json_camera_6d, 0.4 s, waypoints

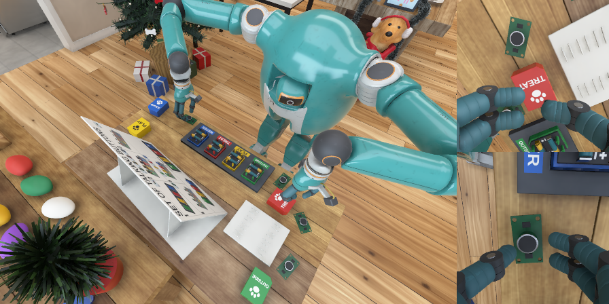R -172 -163 924, -3 58 81, -53 68 -51, 31, tips 0 -25 145, 12 23 147, -12 24 147. L 198 125 627, -3 57 82, -92 31 -25, 14, tips 0 16 129, 12 -15 131, -12 -15 130. Base. Camera 711, 4 -58 -82
{"right": {"position": [-0.172, -0.163, 0.924], "rotation": [0.847, 0.447, -0.289, -0.531, 0.679, -0.507], "gripper": 0.031, "thumb": [0.000, -0.025, 0.145], "index": [0.012, 0.023, 0.147], "middle": [-0.012, 0.024, 0.147]}, "left": {"position": [0.198, 0.125, 0.627], "rotation": [0.393, 0.762, -0.514, -0.919, 0.308, -0.246], "gripper": 0.014, "thumb": [0.000, 0.016, 0.129], "index": [0.012, -0.015, 0.131], "middle": [-0.012, -0.015, 0.130]}, "base": [0.000, 0.000, 0.000]}

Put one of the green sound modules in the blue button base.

{"right": {"position": [-0.172, -0.163, 0.924], "rotation": [0.847, 0.448, -0.288, -0.531, 0.679, -0.507], "gripper": 0.031, "thumb": [0.000, -0.025, 0.145], "index": [0.012, 0.023, 0.147], "middle": [-0.012, 0.024, 0.147]}, "left": {"position": [0.301, 0.197, 0.580], "rotation": [0.238, 0.796, -0.557, -0.971, 0.171, -0.170], "gripper": 0.014, "thumb": [0.000, 0.015, 0.129], "index": [0.012, -0.015, 0.131], "middle": [-0.012, -0.015, 0.131]}, "base": [0.000, 0.000, 0.000]}
